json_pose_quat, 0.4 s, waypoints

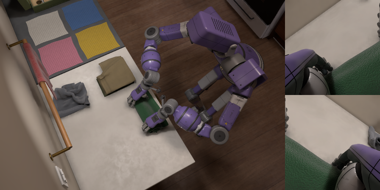R 555 -81 822, -5 4 -100, 100 1 -5, 95, tips 15 -9 124, 21 102 125, 4 102 125, -12 102 121. L 554 83 822, -5 -3 -100, -100 0 5, 95, tips 15 8 124, 21 -101 125, 4 -102 125, -13 -102 121. Base. Camera 865 578 2415, -20 -39 -90, -89 46 0
{"right": {"position": [0.555, -0.081, 0.822], "rotation": [0.031, -0.705, -0.708, 0.006], "gripper": 0.095, "thumb": [0.015, -0.009, 0.124], "index": [0.021, 0.102, 0.125], "middle": [0.004, 0.102, 0.125], "ring": [-0.012, 0.102, 0.121]}, "left": {"position": [0.554, 0.083, 0.822], "rotation": [0.029, 0.708, -0.706, -0.005], "gripper": 0.095, "thumb": [0.015, 0.008, 0.124], "index": [0.021, -0.101, 0.125], "middle": [0.004, -0.102, 0.125], "ring": [-0.013, -0.102, 0.121]}, "base": [0.000, 0.000, 0.000]}

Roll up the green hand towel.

{"right": {"gripper": 0.063, "thumb": [0.015, 0.011, 0.124], "index": [0.021, 0.087, 0.125], "middle": [0.004, 0.084, 0.125], "ring": [-0.012, 0.084, 0.121]}, "left": {"gripper": 0.062, "thumb": [0.015, -0.010, 0.124], "index": [0.021, -0.084, 0.126], "middle": [0.004, -0.084, 0.125], "ring": [-0.013, -0.084, 0.122]}}
